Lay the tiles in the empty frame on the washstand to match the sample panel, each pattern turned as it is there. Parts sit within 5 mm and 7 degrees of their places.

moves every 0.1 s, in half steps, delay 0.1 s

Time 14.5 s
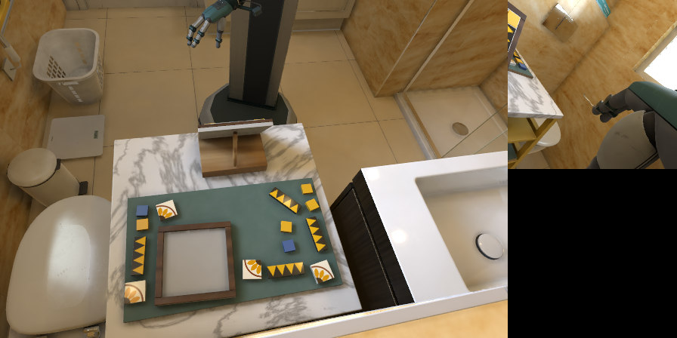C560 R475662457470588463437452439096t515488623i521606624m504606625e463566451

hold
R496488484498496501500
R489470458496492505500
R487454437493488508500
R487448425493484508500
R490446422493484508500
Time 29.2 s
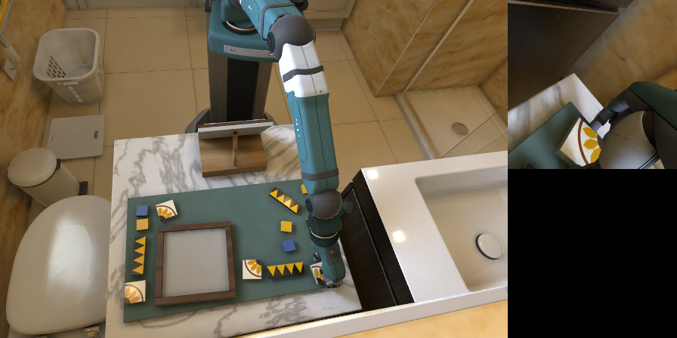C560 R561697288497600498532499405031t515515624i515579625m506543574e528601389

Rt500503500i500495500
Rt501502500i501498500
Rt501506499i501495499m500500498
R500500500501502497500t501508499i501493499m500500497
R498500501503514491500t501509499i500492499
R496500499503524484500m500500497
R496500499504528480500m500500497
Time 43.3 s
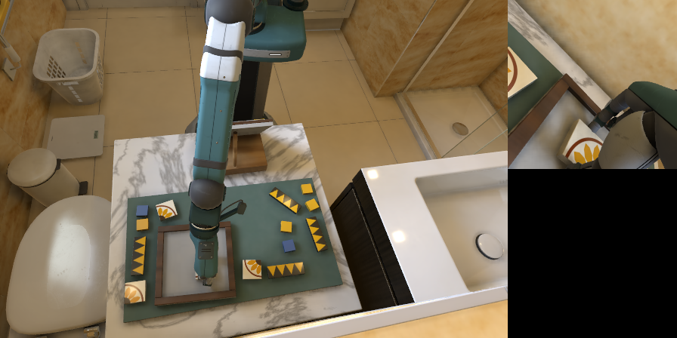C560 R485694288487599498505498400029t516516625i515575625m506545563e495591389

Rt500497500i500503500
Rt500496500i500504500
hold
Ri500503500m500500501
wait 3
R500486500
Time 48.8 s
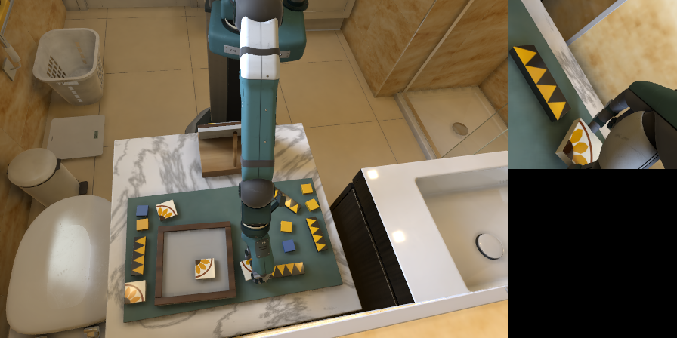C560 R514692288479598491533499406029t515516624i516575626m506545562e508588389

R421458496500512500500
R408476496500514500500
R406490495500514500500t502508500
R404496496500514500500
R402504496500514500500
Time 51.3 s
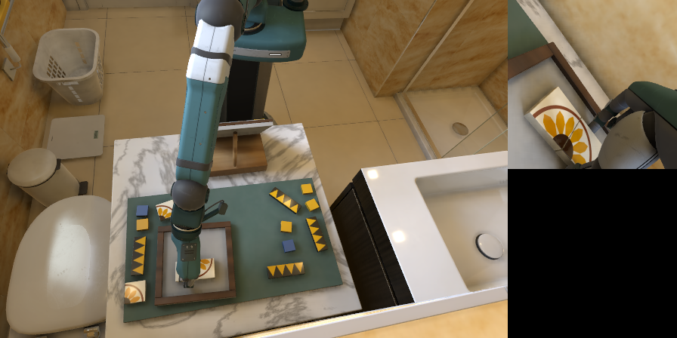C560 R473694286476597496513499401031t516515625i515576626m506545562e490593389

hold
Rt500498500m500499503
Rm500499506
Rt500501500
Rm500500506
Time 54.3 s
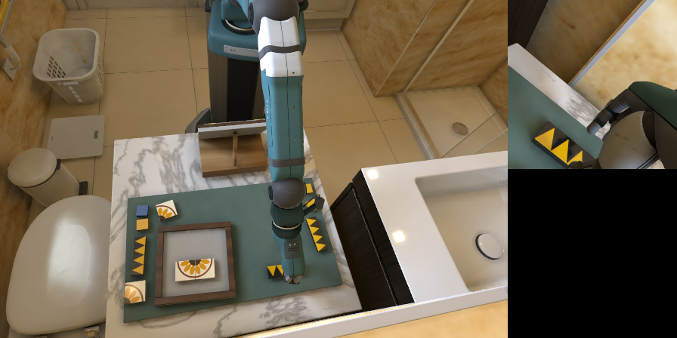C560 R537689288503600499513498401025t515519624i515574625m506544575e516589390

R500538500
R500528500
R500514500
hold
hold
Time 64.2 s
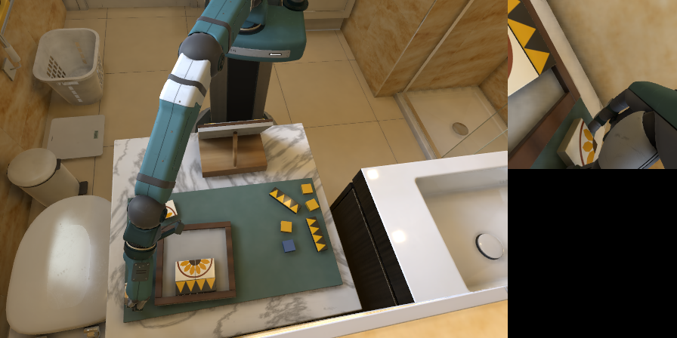C560 R444696274463592488515493401031t516515624i515577625m507544574e480615387

Rt499500500i500495500
Rt499503500i500497500
Rt500508499i501494499m500500497
Rt500509499i501494499
R500504500499502498500t501510499i501492499m500500497
R502502499501508491500m500500497
R508502498501516483500m500500497
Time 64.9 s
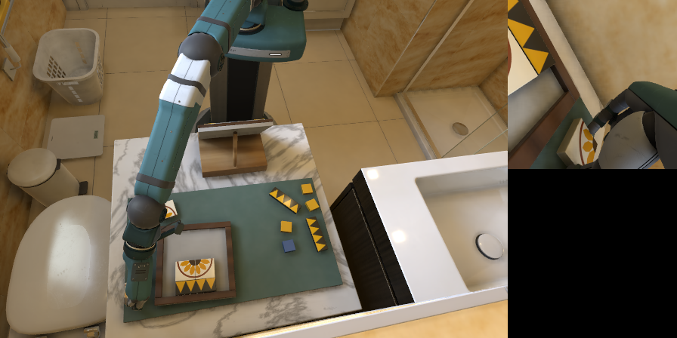C560 R444696274464593489513493401029t515516624i516574625m507544571e479615387

R510502499501520479500m500500497
R511502501501522477500m500500497
R508502499499522477500
R506502500499522479500m500500497
R503502501498524480500
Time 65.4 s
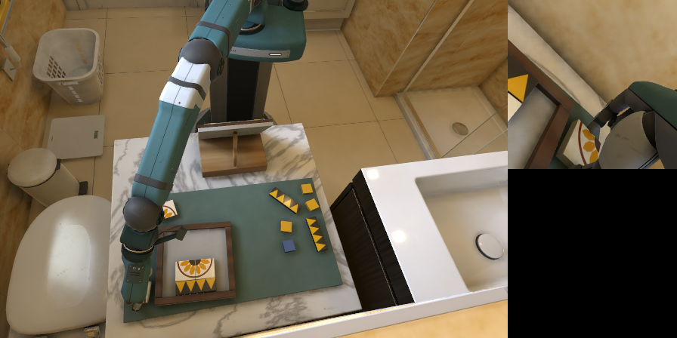C560 R447697274481598494493493401028t514516624i515575626m507544566e479619387

R498502501496524480500t504508499m500500497
R496502501496524480500
R498502501496522482500
R500502500499506496500
R502502499503488510500
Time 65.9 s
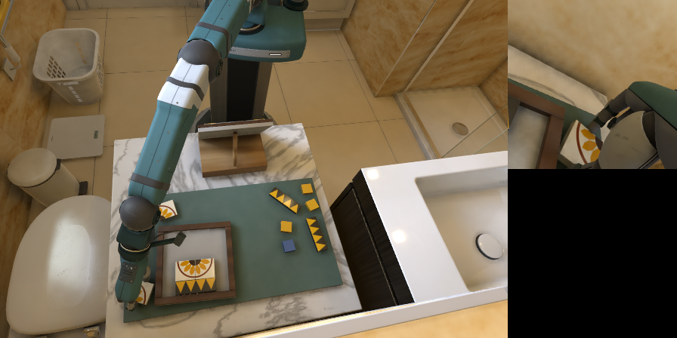C560 R447697274496600494472493404028t515516624i516575626m507544563e479620387

R500502500505480515500
R502502499504480518500
R503502501502480518500
R503500501501480516500t497508499m500501500
R502484499501488510500
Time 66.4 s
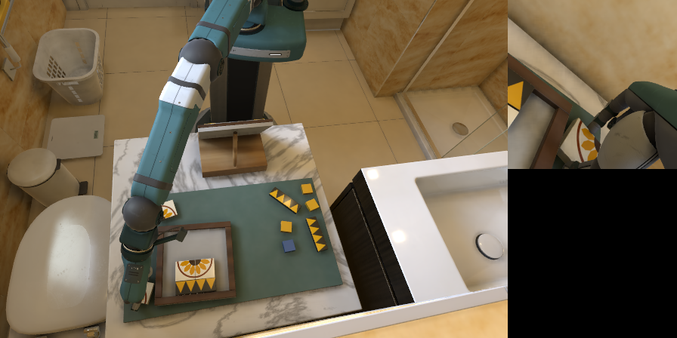C560 R447696274483598495490493401028t519517624i515575626m507544563e479619387

R505466503
R525450517501496502500
R549446534500494500500
R569458549500492500500
R579474556500490500500
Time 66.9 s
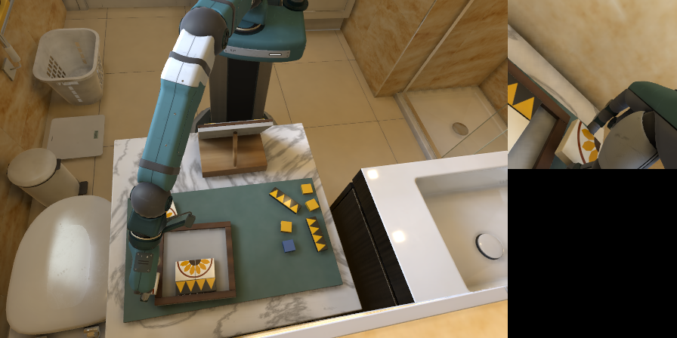C560 R454686279480598493497493400028t516517624i515575626m507545563e482601388

R582488557500490500500
R584496557502490499500
R582506557502490499500
R579514556502490499500
R562522543502490499500
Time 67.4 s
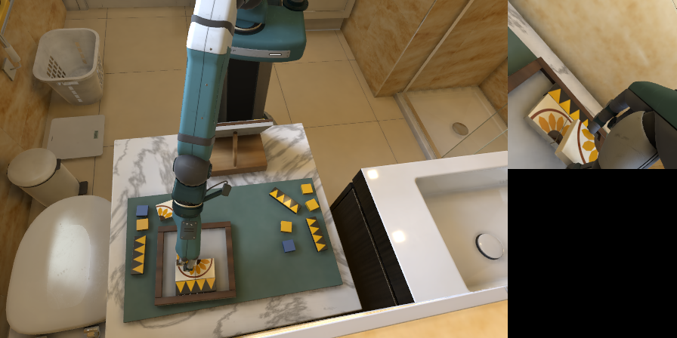C560 R474684294481598491506492400028t516517624i515575626m507545563e491579395

R543524528
R523518513
hold
R502500499502500499500
hold
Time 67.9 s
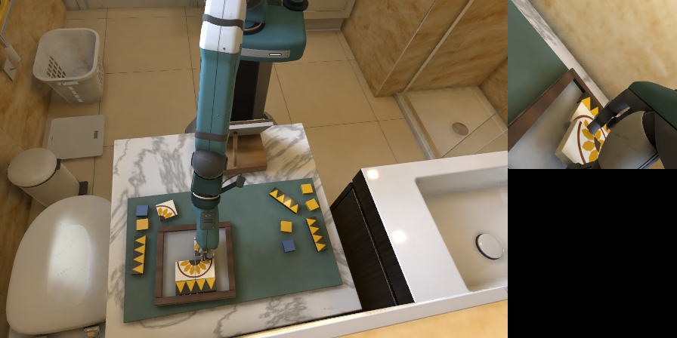C560 R484689301481598491511493401028t516517624i515575626m507545563e495576396

R500500500
hold
hold
hold
R498500501
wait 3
R499504498
R499508498497502499500
R499510498494502500500
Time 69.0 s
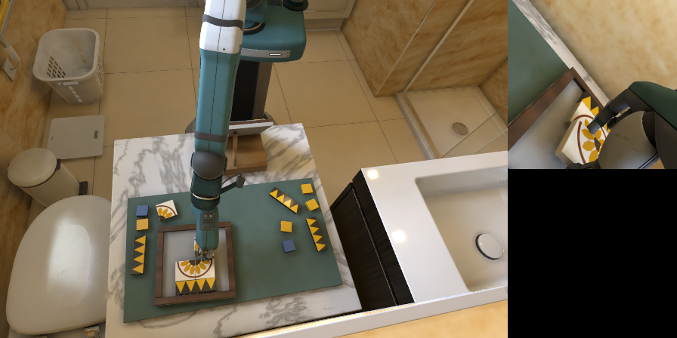C560 R484689301481598492511493401028t516517624i515575626m507545563e495577395

R500510500490500501500
R500512500486500502500
R501512502484500501500
R501510502485500501500
R499506503490500501500t500506500i500493499
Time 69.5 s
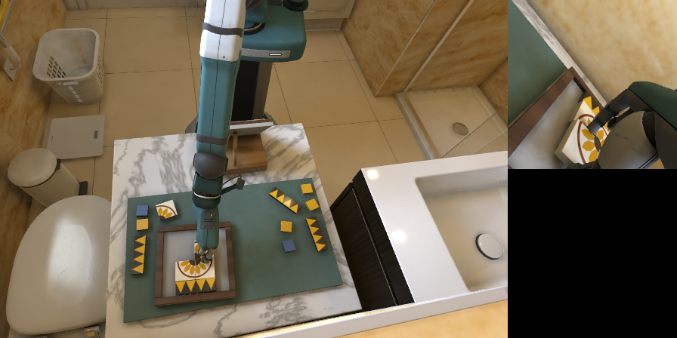C560 R484692300481597483510485402029t516517624i515575626m507545563e494579395

R499502503t500502500i500498500
Rt500499500i500501500
Rt500496500i500503500
Rt500495500i500504500
Rt500495500
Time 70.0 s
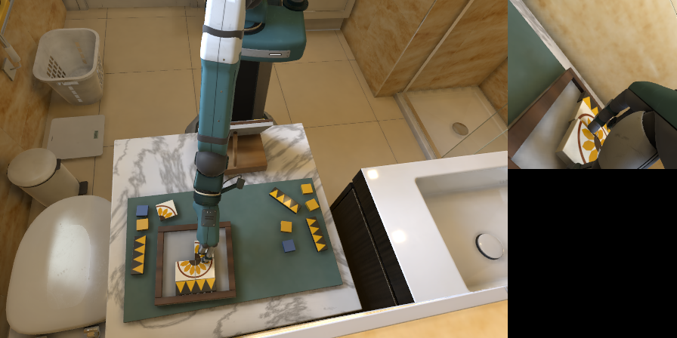C560 R484693300480595477510479403030t516516624i515577626m507545563e494579394

Rt500494500
Rt500494500
Rt500493500
hold
Rt500493500
Rt500493500
hold
R501500502t500493500
R501486502
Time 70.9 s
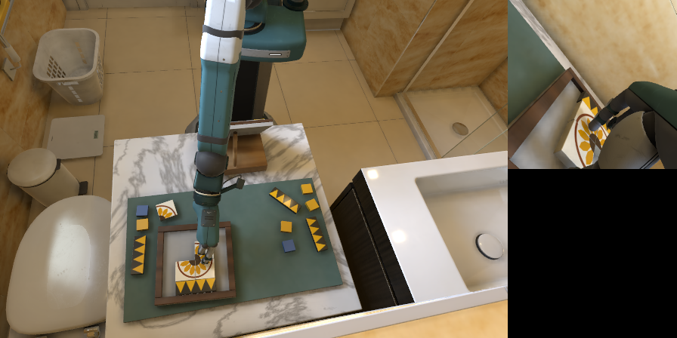C560 R483693300480595477510479403036t516512624i515580626m507545563e494579394

R507472502501500497500t500489500i500507500m500499503
R537468505504500492500t500484500i500519500m500499506
R570474509509496489500t500481499i500525498
R588482511510494491500t500487499m500500506
R593490514508492493500m500500506
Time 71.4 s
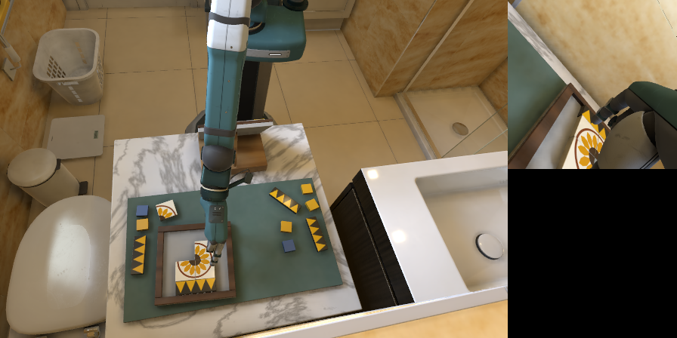C560 R492687302485597481510482402063t515493624i515598626m507544568e498574397

R594494516508490493500
R595496515508490493500
R595496515506490494500
R595498515506490494500
R597500514506490494500
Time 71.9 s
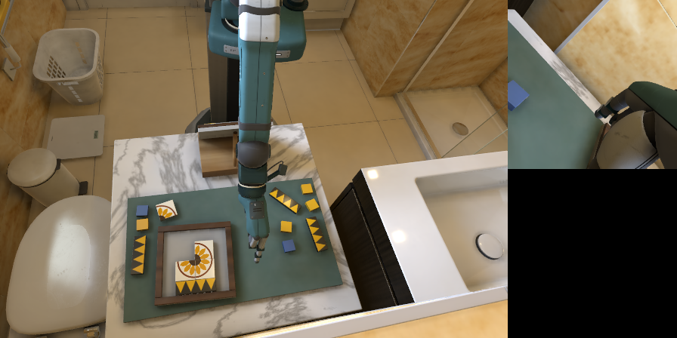C560 R517685306492599487518488402071t515488623i515604624m507544574e508570399

R597502514506490494500
R598504516506490494500
R596506517506490494500
R595508515508492493500
R590510513510496492500
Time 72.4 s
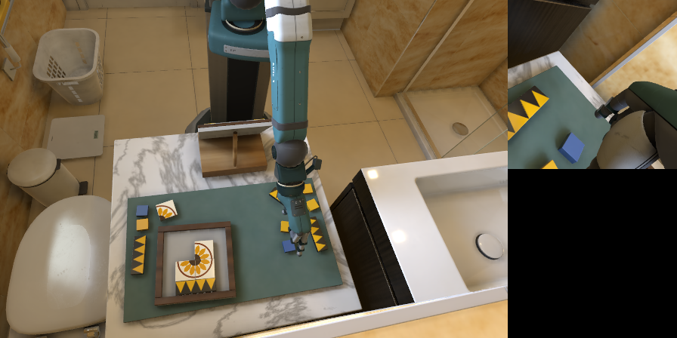C560 R543686311498600492526493404071t515488623i515604624m507544574e519571400

R573516510510500492500
R551518509510504492500
R529510505
hold
R503500501
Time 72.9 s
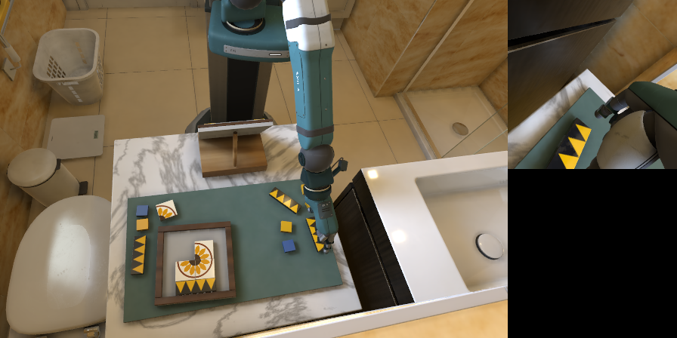C560 R559690313504600501526500403071t515488623i515604624m507544574e526575399

hold
hold
hold
R500518500
R502536499
R502538499
